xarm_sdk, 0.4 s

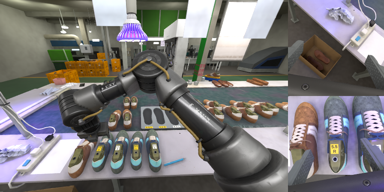R 553 28 171, 43 -5 -90, -21 -98 -4, 84. L 428 512 272, 77 11 -62, 19 -98 6, 110. Base. Head -24 26. Camera 134 -37 579, 82 -36 -44, -41 -91 0
right.set_servo_cartesian([552.8, 27.9, 171.2, -177.4, -25.5, -13.1])
right.set_gripper_position(649)
left.set_servo_cartesian([427.6, 511.7, 272.3, 174.9, -51.3, 14.7])
left.set_gripper_position(850)
base.move(0.0, 0.0, 0.0)
head.move(-23.9, 26.1)

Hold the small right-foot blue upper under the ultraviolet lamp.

right.set_servo_cartesian([564.8, 25.2, 162.3, -179.8, -21.9, -21.6])
left.set_servo_cartesian([427.8, 511.3, 272.3, 174.9, -51.4, 14.6])
base.move(0.1, 0.0, 0.0)
